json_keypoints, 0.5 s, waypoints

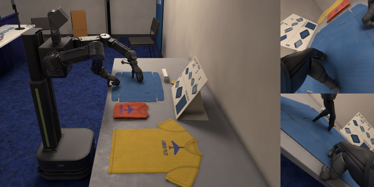R 440 -28 0, 13 0 -99, 99 0 13, 20, tips 14 17 90, 14 62 91, 5 37 62, -8 34 56, -18 33 50. L 605 70 14, 2 -1 -100, -50 86 -2, 81, tips 13 11 103, 18 -89 104, 3 -90 105, -11 -90 102, -24 -88 86. Base. Camera 590 -1694 808, 3 89 -46, 100 -3 1
{"right": {"points": [424.1, -28.0, 119.1, 420.4, -27.8, -2.5, 459.7, -27.6, 2.8], "thumb": [13.8, 16.9, 90.4], "index": [13.9, 61.6, 91.1], "middle": [5.1, 36.8, 62.5], "ring": [-8.2, 33.8, 55.9], "little": [-18.2, 32.8, 50.4]}, "left": {"points": [603.4, 71.7, 133.6, 580.0, 113.5, 12.6, 630.6, 26.5, 14.6], "thumb": [12.7, 10.5, 103.2], "index": [17.7, -89.1, 104.2], "middle": [3.3, -89.5, 105.3], "ring": [-10.5, -90.1, 102.1], "little": [-23.6, -87.9, 85.7]}, "base": [0.0, 0.0, 0.000]}

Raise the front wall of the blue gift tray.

{"right": {"points": [429.7, -28.0, 117.6, 426.0, -27.8, -4.0, 465.8, -27.6, 1.4], "thumb": [13.4, 17.3, 90.4], "index": [13.9, 61.7, 91.1], "middle": [5.1, 36.8, 62.8], "ring": [-8.2, 33.8, 56.1], "little": [-17.9, 32.3, 49.9]}, "left": {"points": [605.3, 69.9, 127.8, 580.1, 113.5, 7.9, 630.7, 26.6, 7.8], "thumb": [12.7, 10.3, 103.3], "middle": [2.4, -91.7, 105.8]}, "base": [0.1, -0.1, 0.000]}
